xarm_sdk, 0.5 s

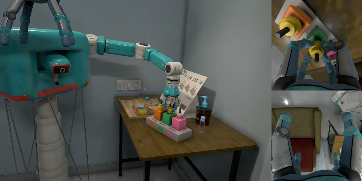R 513 -319 1215, 0 0 -100, 0 100 0, 126, tips 0 -73 123, 72 0 123, 0 72 123, -72 0 123. L 545 352 874, -1 0 -100, 39 92 -1, 27, tips 0 20 123, 20 0 123, 0 -21 123, -21 0 123. Base. Camera 895 -562 1222, -51 82 -26, 84 53 3
right.set_servo_cartesian([513.3, -319.2, 1215.4, 180.0, 0.0, 180.0])
right.set_gripper_position(850)
right.move_thumb(0.0, -72.6, 123.2)
right.move_index(72.4, 0.0, 123.3)
right.move_middle(0.0, 72.4, 123.3)
right.move_ring(-72.4, 0.0, 123.3)
left.set_servo_cartesian([544.7, 352.0, 874.3, -179.6, -0.5, 156.8])
left.set_gripper_position(184)
left.move_thumb(0.0, 20.1, 122.8)
left.move_index(20.1, 0.0, 122.6)
left.move_middle(0.0, -20.6, 122.6)
left.move_ring(-20.8, 0.0, 122.7)
base.move(0.0, 0.0, 0.0)

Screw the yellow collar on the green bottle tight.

right.set_servo_cartesian([512.9, -319.2, 1215.5, 180.0, 0.0, 180.0])
left.set_servo_cartesian([545.5, 352.1, 865.7, -179.4, -0.6, 120.3])
left.set_gripper_position(79)
left.move_thumb(0.0, -5.2, 107.7)
left.move_index(-13.1, 0.0, 99.3)
left.move_middle(0.0, 14.5, 98.5)
left.move_ring(15.5, 0.0, 98.5)
base.move(-0.2, 0.0, 0.0)
